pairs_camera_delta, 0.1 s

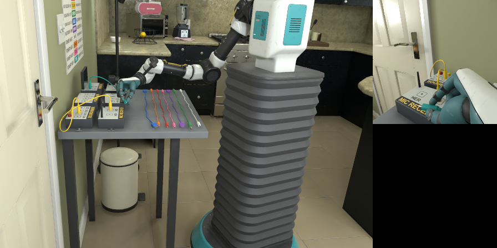R -260 -106 1435, 4 85 -52, -83 -26 -49, 0, tips 15 37 124, 16 58 126, 7 45 64, -10 43 57, -22 42 51. Base. Camera 1338, 6 -94 -34

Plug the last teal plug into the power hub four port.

position x=-1 y=+14 z=+5 rotation rx=-0.2 ry=+0.1 rz=+0.3 grip=+1 thumb thumb_x=+2 thumb_y=+14 thumb_z=-4 index index_x=+2 index_y=-14 index_z=-5 middle middle_x=+0 middle_y=+0 middle_z=+0 ring ring_x=+0 ring_y=+1 ring_z=-1 little little_x=+0 little_y=+0 little_z=+0 | base forward=+0 left=+0 turn_left=+0.0
